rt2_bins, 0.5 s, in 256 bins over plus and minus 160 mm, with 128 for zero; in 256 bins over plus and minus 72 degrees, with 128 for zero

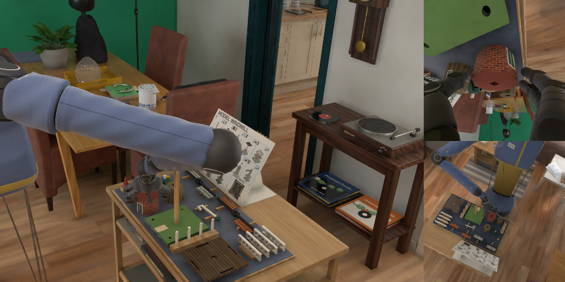R 615 0 76, 27 50 -82, -88 48 0, 110, tips 0 -67 177, 15 65 178, -15 65 178. Base. Camera -174 -1420 1126, 55 71 -44, 80 -60 4

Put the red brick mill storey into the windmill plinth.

0 129 131 122 128 128 128 70 128 128 128 128 128 128 128 128 128 128 128 128
